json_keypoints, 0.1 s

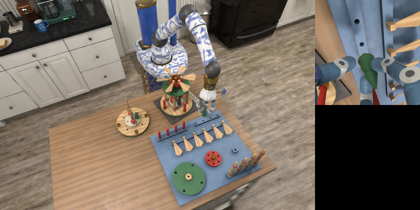R 624 32 113, 21 -17 -96, 74 -62 27, 22, tips 0 -26 147, 14 6 148, -15 7 148. Base. Camera 1164 -388 1033, -59 17 -79, 37 92 -8
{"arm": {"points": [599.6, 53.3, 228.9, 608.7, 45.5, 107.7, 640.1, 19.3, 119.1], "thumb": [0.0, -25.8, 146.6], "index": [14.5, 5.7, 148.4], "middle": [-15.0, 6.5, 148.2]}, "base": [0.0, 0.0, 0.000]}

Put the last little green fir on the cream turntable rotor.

{"arm": {"points": [600.1, 49.3, 286.2, 613.6, 38.8, 166.6, 635.8, 24.0, 173.6], "index": [5.7, 3.4, 144.7], "middle": [-7.0, 4.6, 145.4]}}
